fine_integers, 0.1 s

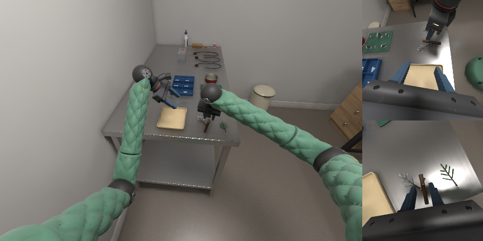R 760 -165 66, 33 -13 -94, -37 -93 0, 32. L 794 12 149, 7 -67 -74, -92 25 -31, 62. Camera 146 -4 633, 72 -1 -69, -2 -100 0
76022,-16458,6556,29730,-5672,5387,3203,79406,1209,14931,14843,-21857,9065,6202

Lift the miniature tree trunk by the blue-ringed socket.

76812,-16865,4786,29738,-5669,5384,3203,79416,1192,14912,14845,-21857,9064,6202
